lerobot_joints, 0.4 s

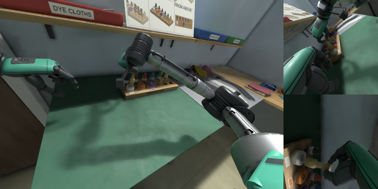R joints 95 50 -60 117 33 -91 6, 638 -232 891, 36 -64 -68, 87 49 0, 8, tips 16 31 124, 15 63 125, 7 45 62, -10 43 56, -22 42 50. L joints 71 27 -26 96 92 -80 -38, 580 34 867, 5 -43 -90, -11 89 -43, 21, tips 15 -22 124, 15 -71 125, 6 -44 75, -10 -40 66, -22 -39 59. Torso joints 79. Base. Head -28 20. Camera 247 -44 1104, 64 -44 -63, -44 -88 17
{"right_j1.pos": 95.4, "right_j2.pos": 50.5, "right_j3.pos": -60.0, "right_j4.pos": 116.6, "right_j5.pos": 33.4, "right_j6.pos": -91.1, "right_j7.pos": 6.0, "right_grip.pos": 8, "right_thumb_x.pos": 16.2, "right_thumb_y.pos": 31.4, "right_thumb_z.pos": 124.2, "right_index_x.pos": 15.4, "right_index_y.pos": 63.0, "right_index_z.pos": 124.9, "right_middle_x.pos": 6.8, "right_middle_y.pos": 45.3, "right_middle_z.pos": 62.4, "right_ring_x.pos": -10.1, "right_ring_y.pos": 43.3, "right_ring_z.pos": 55.5, "right_little_x.pos": -22.2, "right_little_y.pos": 42.0, "right_little_z.pos": 50.4, "left_j1.pos": 70.6, "left_j2.pos": 27.0, "left_j3.pos": -25.5, "left_j4.pos": 96.0, "left_j5.pos": 92.3, "left_j6.pos": -80.1, "left_j7.pos": -37.9, "left_grip.pos": 21, "left_thumb_x.pos": 15.1, "left_thumb_y.pos": -22.0, "left_thumb_z.pos": 124.4, "left_index_x.pos": 15.5, "left_index_y.pos": -71.3, "left_index_z.pos": 125.5, "left_middle_x.pos": 6.5, "left_middle_y.pos": -44.0, "left_middle_z.pos": 74.7, "left_ring_x.pos": -10.0, "left_ring_y.pos": -40.0, "left_ring_z.pos": 65.8, "left_little_x.pos": -21.7, "left_little_y.pos": -38.8, "left_little_z.pos": 59.4, "t1.pos": 79.2, "forward.pos": 0.0, "left.pos": 0.0, "turn_left.pos": 0.0, "pan.pos": -28.1, "tilt.pos": 20.1}

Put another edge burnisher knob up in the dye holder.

{"right_j1.pos": 95.4, "right_j2.pos": 57.1, "right_j3.pos": -59.5, "right_j4.pos": 119.6, "right_j5.pos": 35.0, "right_j6.pos": -91.3, "right_j7.pos": 7.2, "right_grip.pos": 0, "right_thumb_x.pos": 17.2, "right_thumb_y.pos": 42.2, "right_thumb_z.pos": 121.0, "right_index_x.pos": 17.0, "right_index_y.pos": 51.9, "right_index_z.pos": 121.4, "right_middle_x.pos": 6.8, "right_middle_y.pos": 45.3, "right_middle_z.pos": 62.4, "right_ring_x.pos": -10.2, "right_ring_y.pos": 43.5, "right_ring_z.pos": 55.4, "right_little_x.pos": -21.8, "right_little_y.pos": 42.0, "right_little_z.pos": 50.3, "left_j1.pos": 70.8, "left_j2.pos": 27.0, "left_j3.pos": -25.5, "left_j4.pos": 96.1, "left_j5.pos": 92.3, "left_j6.pos": -80.2, "left_j7.pos": -37.7, "left_grip.pos": 22, "left_thumb_x.pos": 15.2, "left_thumb_y.pos": -22.7, "left_thumb_z.pos": 124.4, "left_index_x.pos": 15.4, "left_index_y.pos": -71.1, "left_index_z.pos": 125.4, "left_middle_x.pos": 6.4, "left_middle_y.pos": -43.9, "left_middle_z.pos": 74.7, "left_ring_x.pos": -10.0, "left_ring_y.pos": -39.9, "left_ring_z.pos": 65.9, "left_little_x.pos": -21.5, "left_little_y.pos": -39.3, "left_little_z.pos": 59.3, "t1.pos": 78.2, "forward.pos": 0.0, "left.pos": 0.0, "turn_left.pos": 0.0, "pan.pos": -28.0, "tilt.pos": 20.1}
